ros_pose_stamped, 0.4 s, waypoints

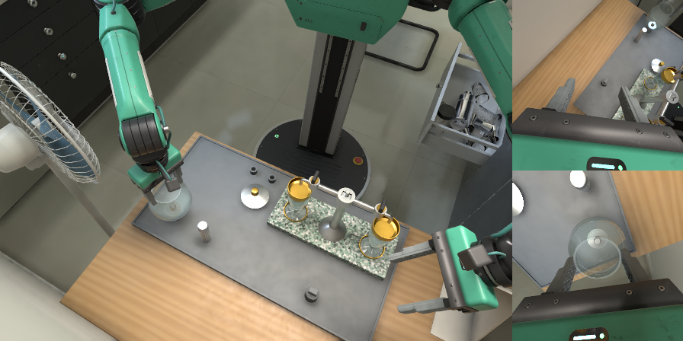R 701 -247 148, 0 0 -100, 93 -37 0, 71. L 790 276 323, 24 -63 -74, -93 -36 0, 70. Base. Camera 1035 120 925, -50 -20 -84, -36 93 0
right_pose: {position: {x: 0.7010, y: -0.2469, z: 0.1480}, orientation: {x: -0.828, y: -0.561, z: 0.000, w: 0.000}}
right_gripper: {position: 0.0711}
left_pose: {position: {x: 0.7905, y: 0.2756, z: 0.3234}, orientation: {x: 0.770, y: -0.528, z: 0.294, w: 0.205}}
left_gripper: {position: 0.0702}
base: {forward: 0.0000, left: 0.0000, turn_left: 0.000}

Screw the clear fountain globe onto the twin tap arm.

right_pose: {position: {x: 0.6921, y: -0.2147, z: 0.2198}, orientation: {x: -0.759, y: -0.651, z: -0.002, w: 0.001}}
right_gripper: {position: 0.0616}
left_pose: {position: {x: 0.7908, y: 0.2753, z: 0.3233}, orientation: {x: 0.770, y: -0.528, z: 0.294, w: 0.205}}
